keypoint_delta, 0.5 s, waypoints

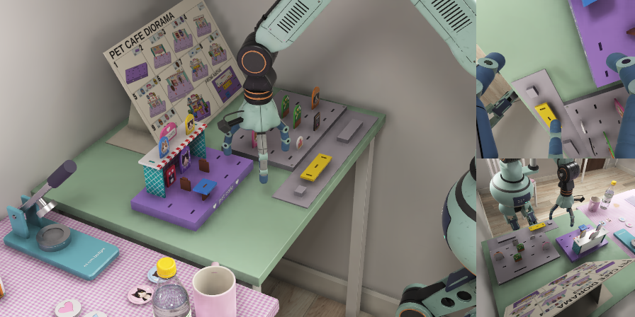R 13 888 1286, -1 100 0, -11 0 99, 132, tips 0 -74 147, 64 37 146, -63 36 147. Base. Camera 981, -2 57 82, 100 4 0

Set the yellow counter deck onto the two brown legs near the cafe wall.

R599511537585500531420501471t500500499i501500500m500500500
